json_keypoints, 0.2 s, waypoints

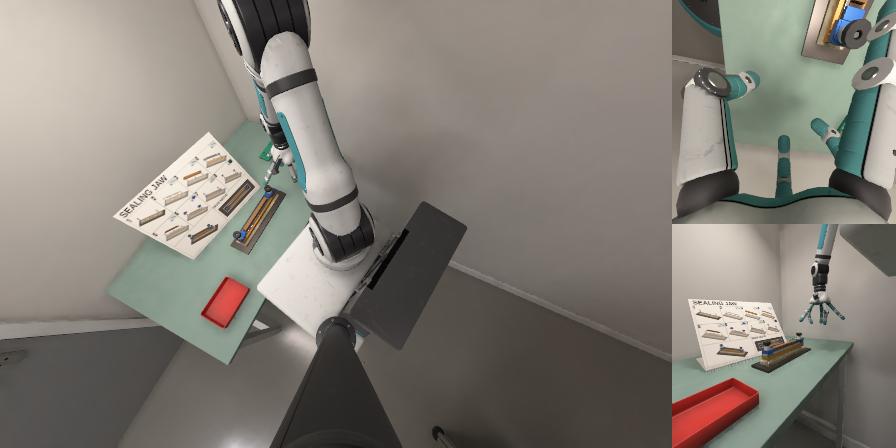R 447 -192 149, 0 -1 -100, 85 -53 0, 82, tips 0 -56 147, 113 -37 129, 27 37 147, -27 37 147, -113 -37 129. Base. Camera -25 140 927, 21 -29 -93, -81 -59 0
{"arm": {"points": [447.7, -191.1, 268.6, 404.1, -164.9, 148.5, 490.5, -219.0, 148.6], "thumb": [0.0, -55.7, 147.0], "index": [112.8, -36.8, 129.2], "middle": [26.7, 37.0, 147.1], "ring": [-26.8, 37.0, 147.1], "little": [-112.8, -36.8, 129.2]}, "base": [0.0, 0.0, 0.000]}

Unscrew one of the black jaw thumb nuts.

{"arm": {"points": [455.3, -174.0, 267.8, 432.7, -140.2, 147.7, 478.4, -208.2, 147.9], "thumb": [0.0, -45.7, 147.0], "index": [113.0, -36.9, 128.6], "middle": [19.8, 27.0, 147.1], "ring": [-19.8, 27.0, 147.1], "little": [-113.0, -36.9, 128.6]}, "base": [-0.1, 0.0, 0.000]}
